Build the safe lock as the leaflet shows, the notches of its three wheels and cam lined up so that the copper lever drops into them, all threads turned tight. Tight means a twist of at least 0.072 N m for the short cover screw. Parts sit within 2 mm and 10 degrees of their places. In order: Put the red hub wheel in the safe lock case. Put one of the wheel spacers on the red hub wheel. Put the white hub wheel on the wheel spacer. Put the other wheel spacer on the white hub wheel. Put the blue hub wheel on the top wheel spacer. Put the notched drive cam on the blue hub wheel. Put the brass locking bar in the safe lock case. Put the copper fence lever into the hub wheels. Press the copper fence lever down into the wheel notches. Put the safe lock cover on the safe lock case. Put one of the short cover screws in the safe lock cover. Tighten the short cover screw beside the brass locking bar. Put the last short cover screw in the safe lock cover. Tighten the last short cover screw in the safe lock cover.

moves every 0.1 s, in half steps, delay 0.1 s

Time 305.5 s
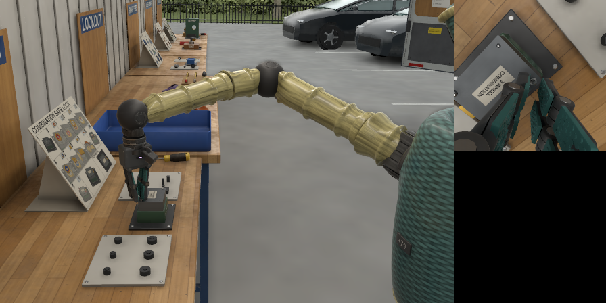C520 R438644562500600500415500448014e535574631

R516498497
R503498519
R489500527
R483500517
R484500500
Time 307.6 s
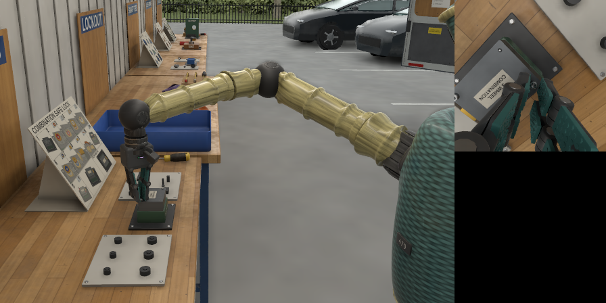C520 R439643562500600500415500448013e536574632

R502508499e502494499
Re499500498
hold
hold
R502512499500500500494
R502518499500500500494
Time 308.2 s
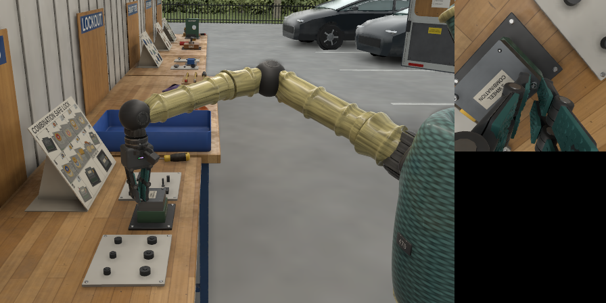C520 R439644562500600500414500448013e536573632

R499522498500500500489
R502524499502500499500
R502528499
R502534499
R502538499
R502540499
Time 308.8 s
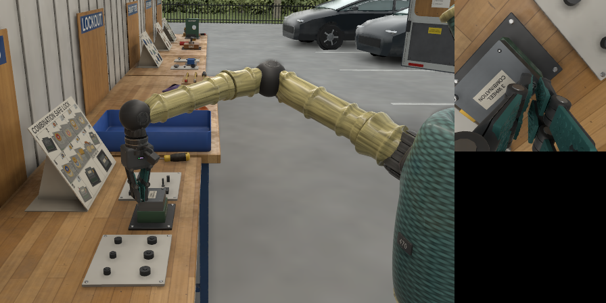C520 R439644562500600499414499448008e536574632

R502544499502508499500
R503548500502524499500
R506548500503534500500
R506546500503538500500
R506546500502540499500
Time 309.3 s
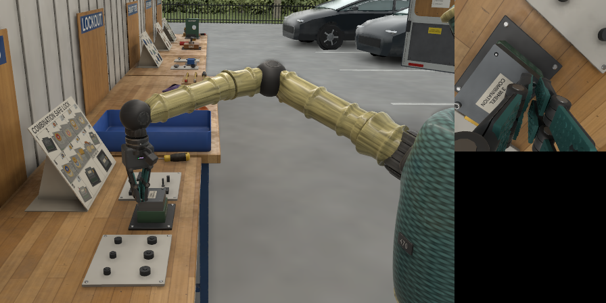C520 R439644562499600499408499461008e536574632

R507544499502540499500
R507544499502538499500
R507544499502538499500
R507544499502540499500
R509542498502540499500
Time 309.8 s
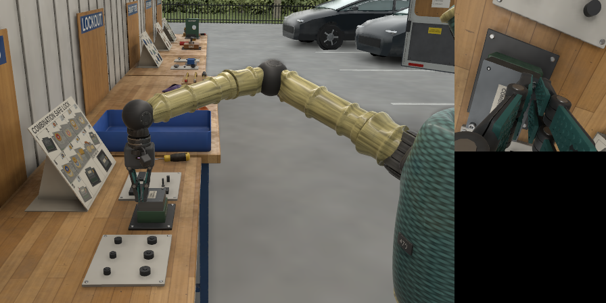C520 R440644562499600499400499491008e537573633

R507544496503538497500
R507544496502538496500
R506544495502530496500
R505544496502516499500
hold
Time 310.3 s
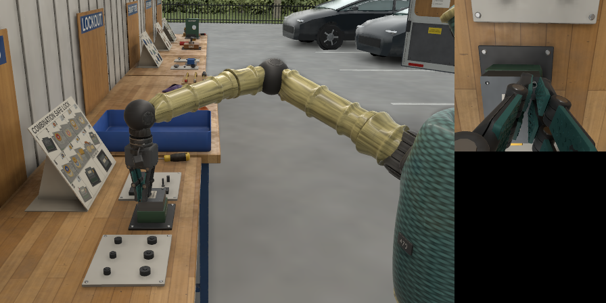C520 R442644562499600500404499527008e538572633

hold
R499506498502500496510
R502506496502500496509
R503498495
R506488495
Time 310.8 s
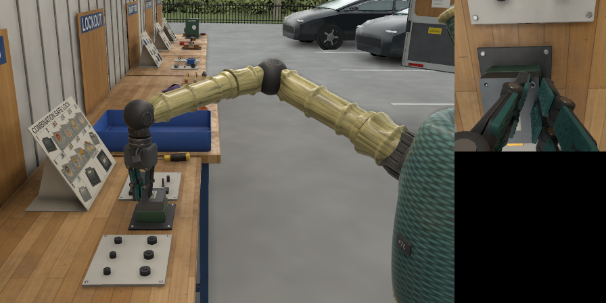C520 R441644562499600500404499529017e538572633

R502486499
R500492500
hold
hold
hold
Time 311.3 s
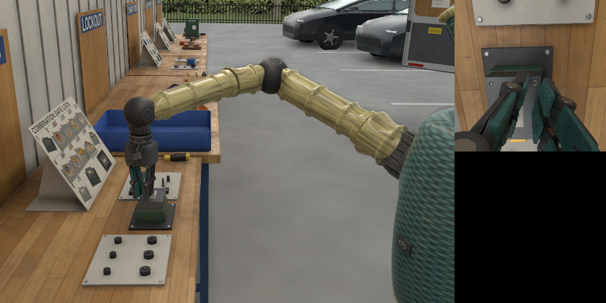C520 R442642562500600500404500529017e538571633

R502482499
R503462500500504503510
R510442502500510513500
R518434506502518521518
R525440508500524528500
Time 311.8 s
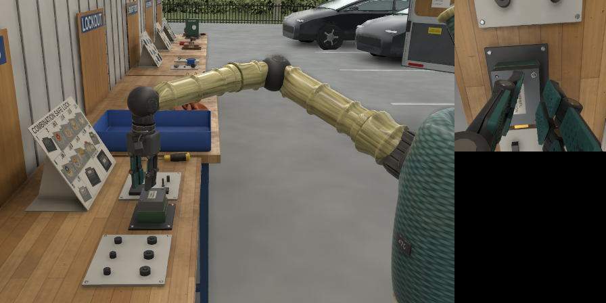C520 R443632563493600501406494534031e541569635

R526452509499528533514
R527456511498530535500e560494543
R527456511497528534509
R522462508496522527500
R517472504497516521500
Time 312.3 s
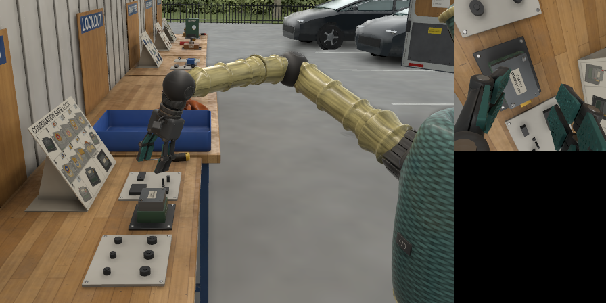C520 R450619566464593505424468557059e556567646

R508486504497510513500
R504494502500504506500
hold
R502500499500500500500
R502500499
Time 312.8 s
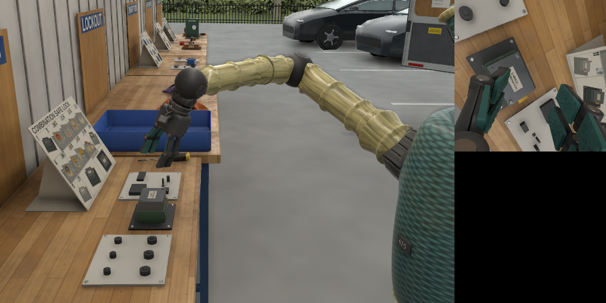C520 R452616567457590506431463562059e561569650

hold
hold
hold
hold
hold
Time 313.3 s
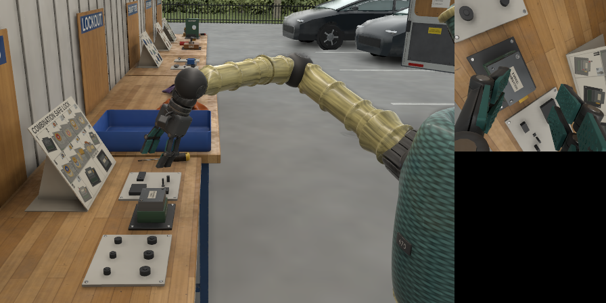C520 R452616567457590506431463562059e561569650

hold
hold
hold
hold
hold
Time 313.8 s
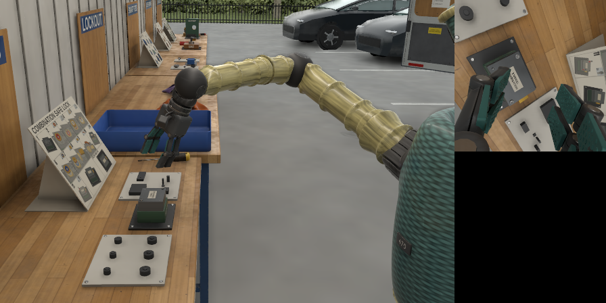C520 R452616567457590506431463562059e561569650

done
